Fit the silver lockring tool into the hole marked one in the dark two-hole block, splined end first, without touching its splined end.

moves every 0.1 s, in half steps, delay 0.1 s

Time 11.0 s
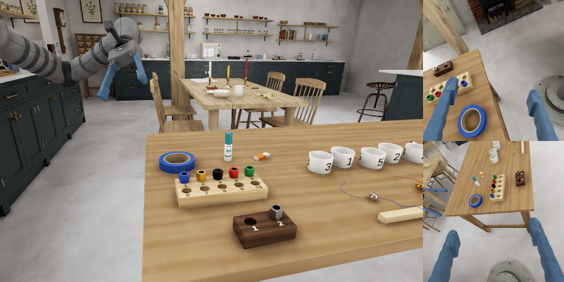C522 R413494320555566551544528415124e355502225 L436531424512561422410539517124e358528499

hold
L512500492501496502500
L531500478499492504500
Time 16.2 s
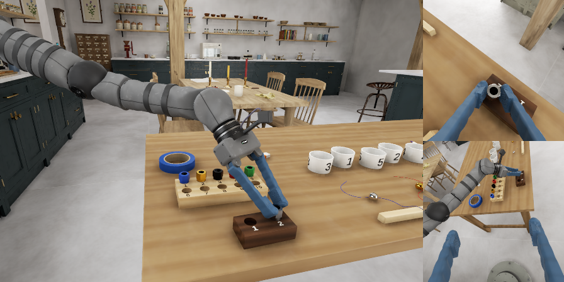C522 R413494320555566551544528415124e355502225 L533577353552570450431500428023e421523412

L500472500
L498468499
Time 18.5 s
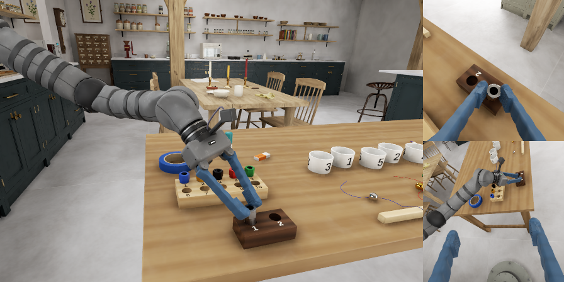C522 R413494320555566551544528415124e355502225 L519575349558566452431508428023e414536429

L504510501496500516500
L502512501
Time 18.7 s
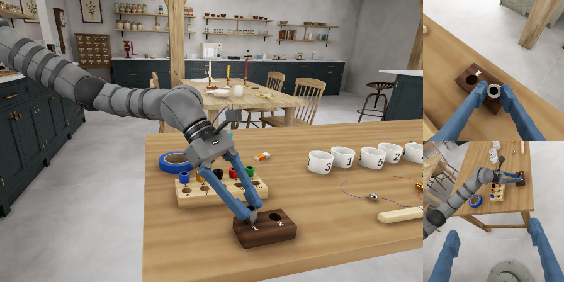C522 R413494320555566551544528415124e355502225 L520576349554568451430504428023e415534428

L502510499
hold
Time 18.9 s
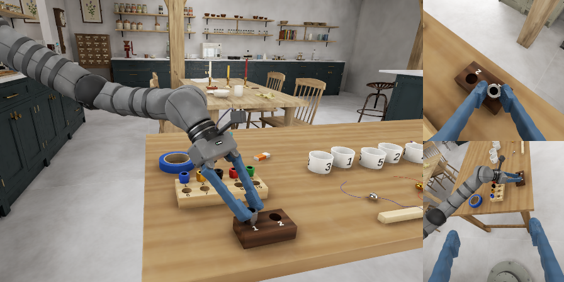C522 R413494320555566551544528415124e355502225 L520577349552570451430501428023e416533426

L500504500
hold
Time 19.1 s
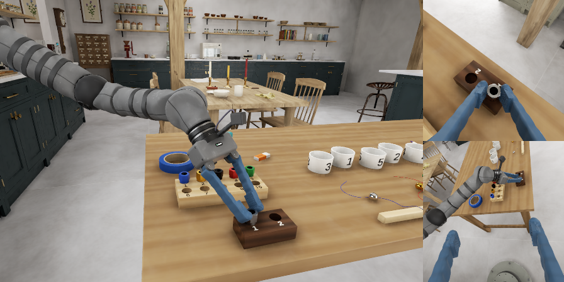C522 R413494320555566551544528415124e355502225 L520578349552569450430501428023e416533426

hold
L500502500500500500519
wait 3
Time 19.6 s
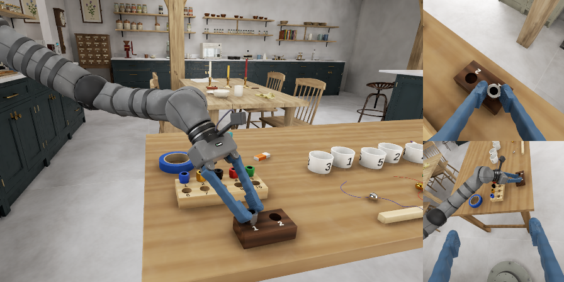C522 R413494320555566551544528415124e355502225 L520578349552569450430501428023e416533426

hold
hold
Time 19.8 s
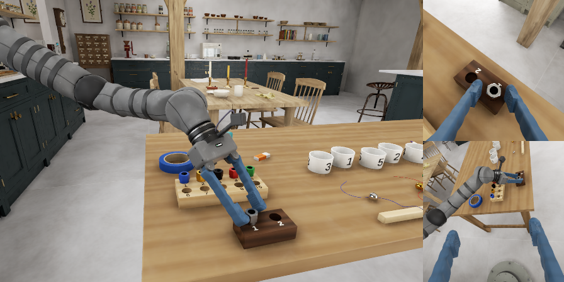C522 R413494320555566551544528415124e355502225 L520578349552570450430501428042e416533426

L498488501500500500540
L497470503500500500540
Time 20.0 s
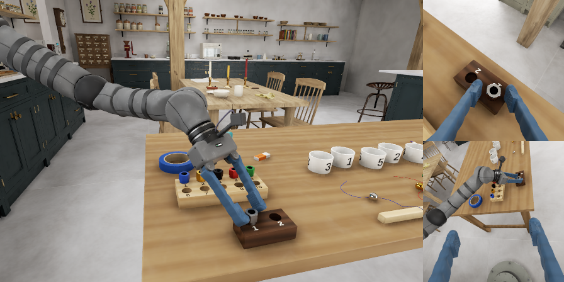C522 R413494320555566551544528415124e355502225 L520578349552570450430501428047e416533426

L490440509500500500540
L481410520500500500540
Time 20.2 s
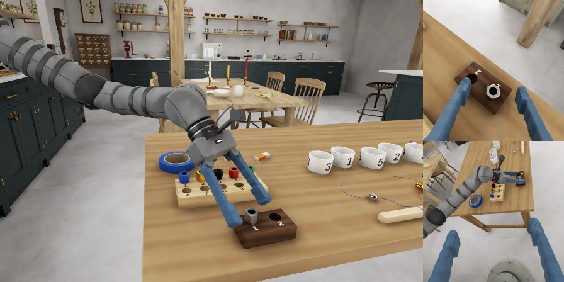C522 R413494320555566551544528415124e355502225 L520575349552569450430501428088e416533427

L470390532500500500526
L458386542
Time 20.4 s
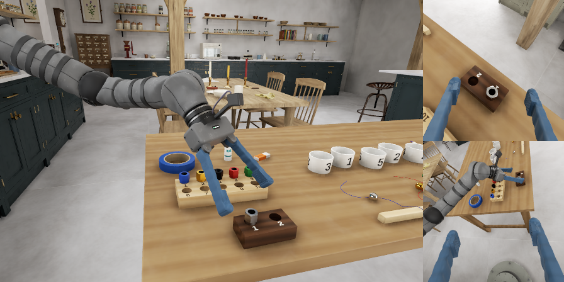C522 R413494320555566551544528415124e355502225 L518566351553569451431501428124e416531431

L456398540
L461422537
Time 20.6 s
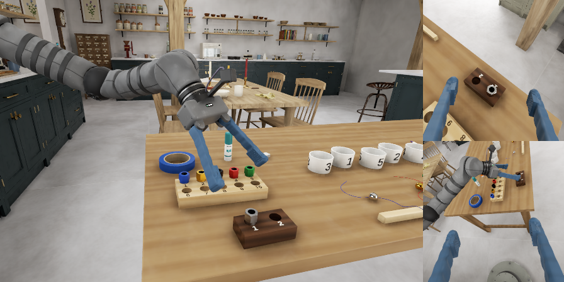C522 R413494320555566551544528415124e355502225 L514556355553569451431502428124e417528438

L474452524
L487476512
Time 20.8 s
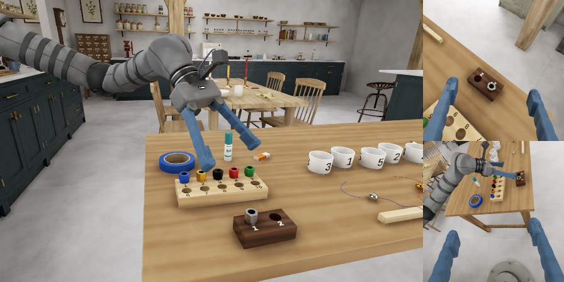C522 R413494320555566551544528415124e355502225 L511550358553569451431502428124e417526444

hold
hold
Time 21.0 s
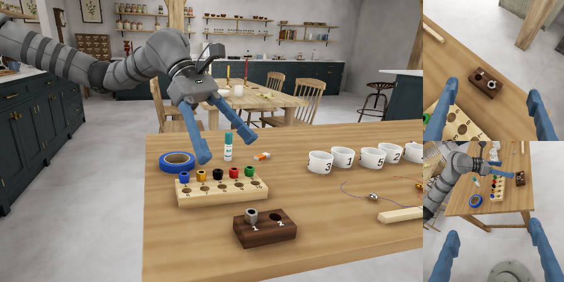C522 R413494320555566551544528415124e355502225 L510548359553569451431501428124e416525446

hold
hold
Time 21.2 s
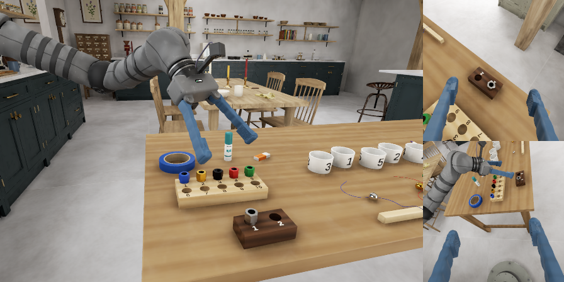C522 R413494320555566551544528415124e355502225 L510548359552569451430501428124e416524446

hold
hold
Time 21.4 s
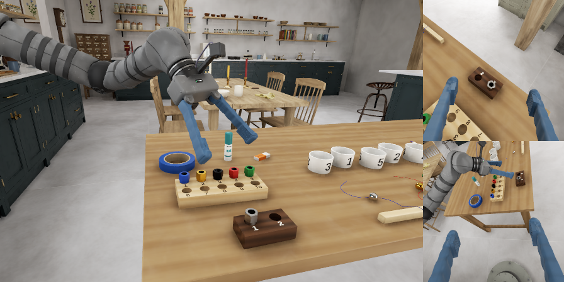C522 R413494320555566551544528415124e355502225 L510548359552569451430501428124e416524446

hold
hold
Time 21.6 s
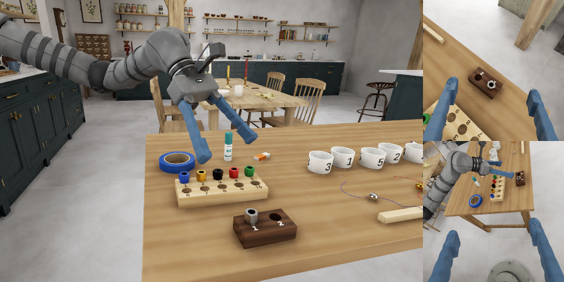C522 R413494320555566551544528415124e355502225 L510548359552569450430501428124e416524446

hold
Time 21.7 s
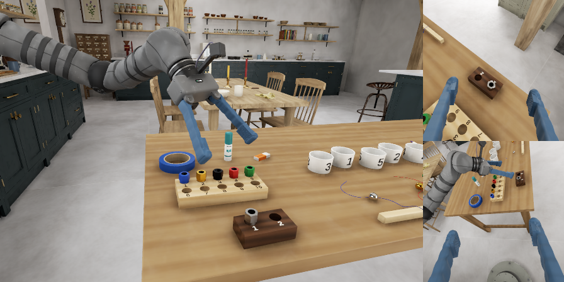C522 R413494320555566551544528415124e355502225 L510548359552569450430501428124e416524446

hold
hold
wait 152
done
